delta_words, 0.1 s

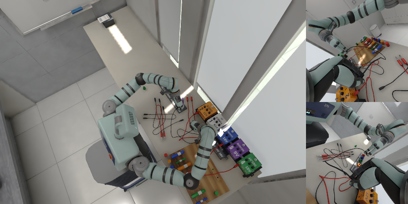R 160 1256 388, -1 100 1, -50 -1 86, 6, tips 12 30 104, 18 47 106, 3 49 105. L 67 1257 543, 0 100 0, -51 0 86, 6, tips 13 -29 105, 18 -46 106, 3 -48 106. Base. Camera 1509, -8 90 42, 100 8 0

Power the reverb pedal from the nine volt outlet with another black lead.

R right 1 away 1 close 6t502514495i499491496m500495497 L right 1 away 1 tipaway 0 close 6t501486495i499507497m500505498 B503442500
